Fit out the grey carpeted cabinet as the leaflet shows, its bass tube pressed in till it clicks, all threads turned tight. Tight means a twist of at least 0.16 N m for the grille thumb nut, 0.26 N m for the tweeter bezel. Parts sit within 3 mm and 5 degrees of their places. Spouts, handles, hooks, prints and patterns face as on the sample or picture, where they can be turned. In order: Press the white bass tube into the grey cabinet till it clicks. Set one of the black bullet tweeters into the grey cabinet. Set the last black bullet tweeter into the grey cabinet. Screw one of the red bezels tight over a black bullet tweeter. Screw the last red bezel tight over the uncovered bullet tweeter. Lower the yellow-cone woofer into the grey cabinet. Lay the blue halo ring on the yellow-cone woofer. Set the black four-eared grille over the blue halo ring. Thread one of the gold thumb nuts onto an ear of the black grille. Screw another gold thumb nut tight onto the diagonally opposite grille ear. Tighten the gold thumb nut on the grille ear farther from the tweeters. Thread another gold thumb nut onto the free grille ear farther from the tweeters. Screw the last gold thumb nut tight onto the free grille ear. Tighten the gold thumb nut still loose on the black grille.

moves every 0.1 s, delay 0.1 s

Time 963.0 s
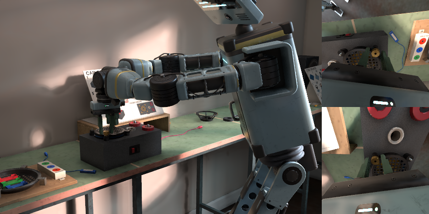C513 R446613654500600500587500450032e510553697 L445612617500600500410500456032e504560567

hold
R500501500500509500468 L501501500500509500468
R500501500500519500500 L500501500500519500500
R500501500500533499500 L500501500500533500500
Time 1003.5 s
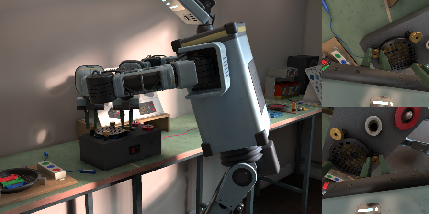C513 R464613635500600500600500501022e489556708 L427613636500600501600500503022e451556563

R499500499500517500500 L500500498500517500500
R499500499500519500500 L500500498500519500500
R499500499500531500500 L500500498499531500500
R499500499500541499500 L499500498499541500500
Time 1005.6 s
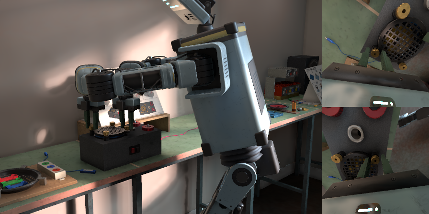C513 R464613635500600500590499456032e489557708 L427613636500600501590500457032e451556563

R499500501500455500500 L500500500500455500500
R500500500500449500500 L500500500500449500500
R501501500499448500500 L500500500500448500500
R500500500499448501500 L500500500500448500500
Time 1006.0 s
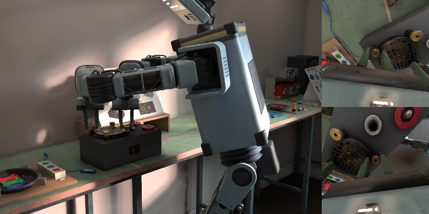C513 R464613635501600500597499525032e489555708 L427612636500600501596500526032e451557563

R499500500499448501500 L501500500500448500500
R500500500500448501500 L500500500500448500500
R500500500500448500500 L500500500500448500500e500501501
R500500500499448500500 L500500500500448500500
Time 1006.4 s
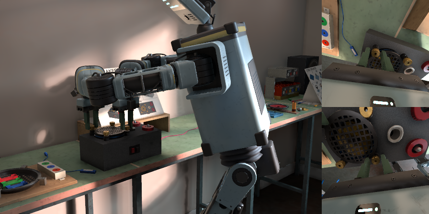C513 R464613635500600500553500585032e489554708 L427613636500600500551500586032e451559563

R500500500499448500500 L500500501500448500500
R501500500499448501500 L500501500500448500500
R500500499500448501500 L500500500500448500500
R500500500500448501500 L500500500500448500500
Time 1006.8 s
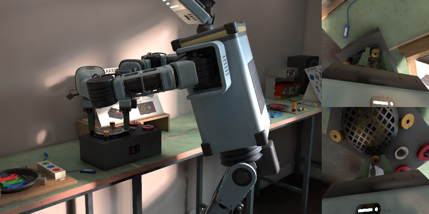C513 R464613635500600500478500598032e489552708 L427612636500600500477500597032e451560563

R500500500500448500500 L500500500500448500500
R500500501499448500500 L500500500500448500500
R500500500499452500500 L500500500500452500500e500501500
R500500500500469500500 L500500500500469500500
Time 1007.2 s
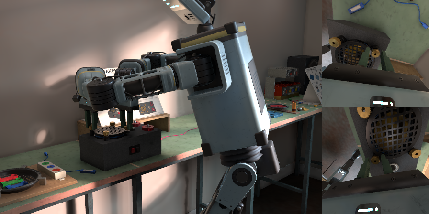C513 R464613635501600500418501557032e489551708 L427613636500600500417500555032e452562563

R500500499500488500500
L500500500500498500500
R500500500
hold
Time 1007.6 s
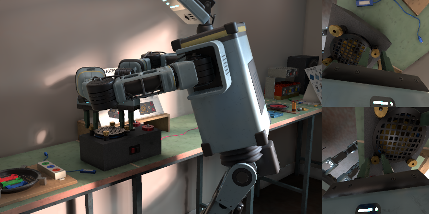C513 R464613635501600500412501548032e489551708 L427613636500600500411500546032e452562563

R500500500500502500468 L500500500500502500468
R500500500500508500500 L500500500500509500500
R500499500500518500500 L500499500500518500500
R500499500501533500500 L500499500500532500500
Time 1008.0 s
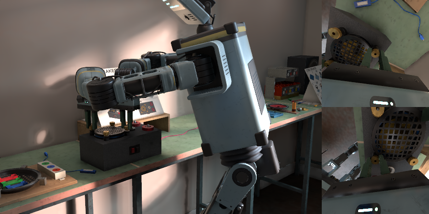C513 R464613635501600500419501559022e489552708 L427613636500600500418500558022e452562563

R500499500501545500500 L500499500500545500500
R500499500501551500500 L500499500500551500500
R500500500500552499500 L500499500500552500500
R500500500500552499500 L501499500500552500500
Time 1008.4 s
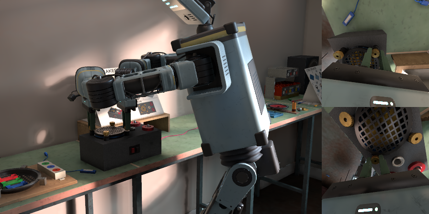C513 R464613635500600500477500597022e489552708 L427613636500600500476499597022e451560563

R500500500500552499500 L501499500499552500500
R500500500501552500500 L501499500499552500500
R500500500501549500500 L500499500500550500500
R500500500500538500500 L500499500500538500500
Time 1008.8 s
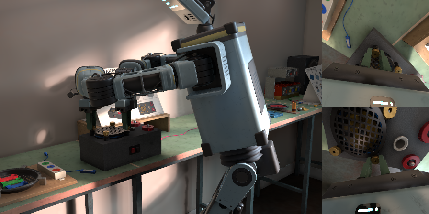C513 R464613635500600500550500587022e489553708 L427613636500600500549500587022e451559563

R500500500500525500500 L500499500500525500500
R500500500500519499500 L500499500500518500500
R500500500500517499500 L500499499500517500500
R500500500500517500500 L500499499499517500500
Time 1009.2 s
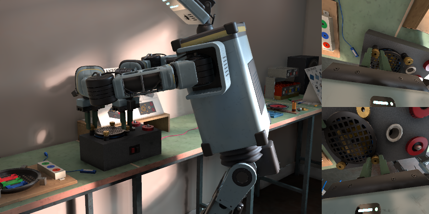C513 R464613635501600499575500566022e489554708 L427613636500600501574500567022e451558563

R500500500501520500500 L500499499499520500500
R500500500501531500500 L500500500500531500500
R500500500501544499500 L500500499500544500500
R499500500501551499500 L500500499500550500500
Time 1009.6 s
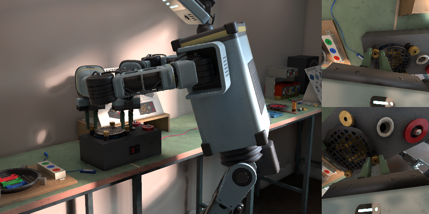C513 R464613635500600500597500526022e489555708 L427613636500600500596500527022e451557563

R499500500501552499500 L500500499500552500500
R499500500501552499500 L500500499499552500500e499493500
R499500500501549499500 L500500499499549500500
R499500500500531500500 L500500499500531500500
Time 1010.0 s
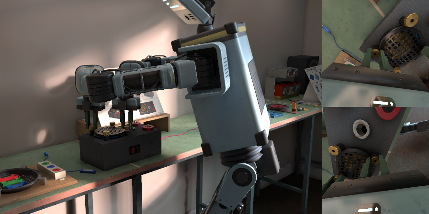C513 R464613635501600500588500453022e489557708 L427613636500600500589500454022e451555563

R499500500500511500500 L500500499500511500500
hold
hold
R499500500500492500510 L500499499500492500510
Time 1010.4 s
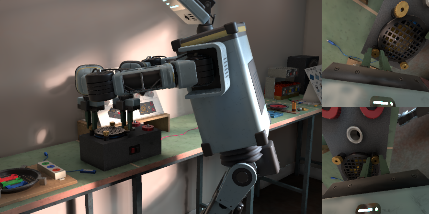C513 R464613635500600500583500444022e489557708 L427613636500600500584500445022e451555563

R499499500500481500500 L500499499500481500500
R499499500500466500500 L500499500500466500500
R500500499499455500500 L500500500500455500500
R500500500499449500500 L500500500500449500500
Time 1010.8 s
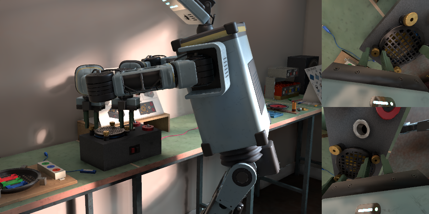C513 R464613635501600500599499486032e489556708 L427612636500600500599500488032e451556563

R500500500499448501500 L500500500500448500500
R500500500499448501500 L500501500500448500500
R500500500500448500500 L500501500500448500500
R500500500500448500500 L500500501500448500500e500500501
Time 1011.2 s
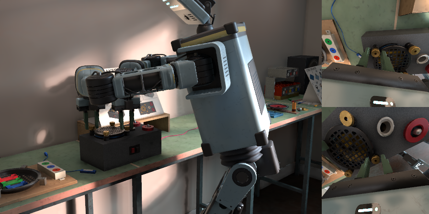C513 R464613635501600500581500559032e489554708 L427613636500600500580500560032e451558563

R500500499499448501500 L500499501500448500500
R500500500499448501500 L500499500500449500500
R500500500499448500500 L500500500500449500500
R500500500500448500500 L500501500500448500500
